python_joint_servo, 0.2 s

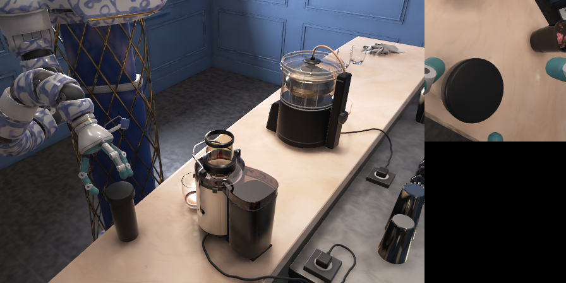R joints -31 16 32 31 76 -36 90, 728 143 202, 53 41 -74, 83 -45 33, 104, tips 0 -60 146, 52 30 146, -52 30 146. Torso joints 713. Camera 1512 320 802, -84 8 -54, 11 99 -2
arm.servo_j([-0.534, 0.281, 0.552, 0.549, 1.324, -0.628, 1.569])
arm.gripper.move(0.104)
arm.move_thumb(0.000, -0.060, 0.146)
arm.move_index(0.052, 0.030, 0.146)
arm.move_middle(-0.052, 0.030, 0.146)
torso.move(0.713)

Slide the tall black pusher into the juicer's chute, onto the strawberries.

arm.servo_j([-0.556, 0.253, 0.563, 0.546, 1.278, -0.602, 1.552])
arm.gripper.move(0.096)
arm.move_thumb(0.000, -0.052, 0.146)
arm.move_index(0.047, 0.027, 0.146)
arm.move_middle(-0.047, 0.027, 0.146)
